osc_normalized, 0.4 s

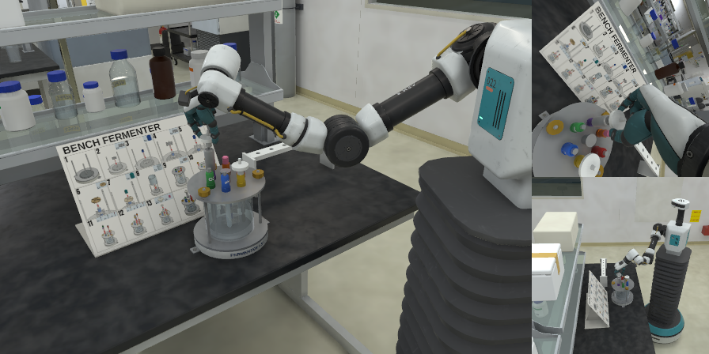R 605 -317 289, -16 -16 -97, 71 -70 0, 24, tips 14 19 125, 15 70 125, 6 45 63, -10 43 56, -22 42 51. Base. Camera 517 725 710, -5 -88 -46, -100 7 -4

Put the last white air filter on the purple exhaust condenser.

[0.001, 0.005, -0.047, 0.000, 0.000, 0.000, 0.82, 0.000, 0.000, 0.000, 0.000, 0.000, 0.000, 0.000, 0.000, 0.000, 0.000, 0.000, 0.000, 0.000, 0.000, 0.000, 0.000, 0.000, 0.000]
